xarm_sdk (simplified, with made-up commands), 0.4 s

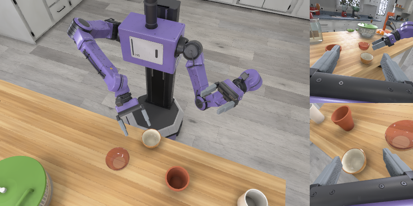R 596 157 110, 50 62 -60, 66 -72 -20, 94. L 428 415 216, 78 -62 -7, -62 -78 -5, 94. Camera 979 391 896, -55 -22 -81, -37 93 0
right.set_servo_cartesian([595.9, 156.5, 110.0, -161.5, -50.8, 27.8])
right.set_gripper_position(850)
left.set_servo_cartesian([427.7, 415.4, 215.7, -146.0, -85.1, -72.6])
left.set_gripper_position(850)

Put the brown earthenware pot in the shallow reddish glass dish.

right.set_servo_cartesian([599.8, 159.5, 107.7, -161.0, -50.3, 26.9])
left.set_servo_cartesian([427.2, 414.6, 216.2, -145.1, -85.1, -73.6])
